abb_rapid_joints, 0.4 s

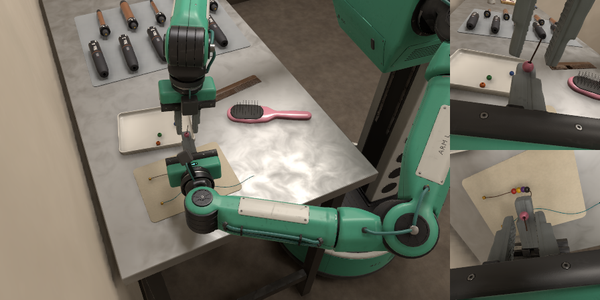R joints 90 -2 -87 70 -97 91 -12, 627 133 154, 10 0 -99, -99 10 -10, 24. L joints 46 39 -51 79 142 -67 92, 630 127 115, -9 -99 -6, -100 9 0, 0. Torso joints 641. Base. Camera 716 741 789, -18 -62 -76, -95 31 -3
T_ROB_R: MoveAbsJ [89.5,-2.3,-87.1,70.2,-97.4,90.7,-11.8], vmax, fine, tool0;
T_ROB_R: g_MoveTo 24.2;
T_ROB_L: MoveAbsJ [46.0,39.1,-50.7,78.9,142.4,-67.2,91.9], vmax, fine, tool0;
T_ROB_L: g_MoveTo 0.0;
Set_torso [640.5];
Set_base [0.0,0.0,0.0];

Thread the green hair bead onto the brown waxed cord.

T_ROB_R: MoveAbsJ [90.4,-2.4,-86.6,70.4,-96.7,91.6,-11.6], vmax, fine, tool0;
T_ROB_L: MoveAbsJ [46.0,39.2,-50.7,79.0,142.4,-67.2,91.9], vmax, fine, tool0;
Set_base [0.1,0.0,0.0];
